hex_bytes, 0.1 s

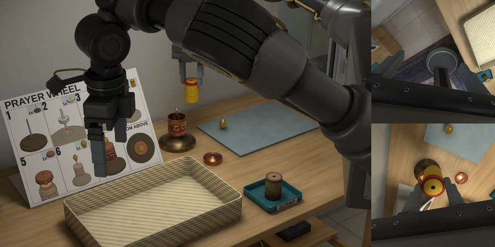R 9 772 1751, 0 100 0, 92 0 -38, 44. L -137 549 939, 0 100 0, 19 0 98, 110. Base. Camera 982, -1 47 88, 100 1 0

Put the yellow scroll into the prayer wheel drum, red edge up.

7977A882B7F98017E8B16800800800800800800000800800800
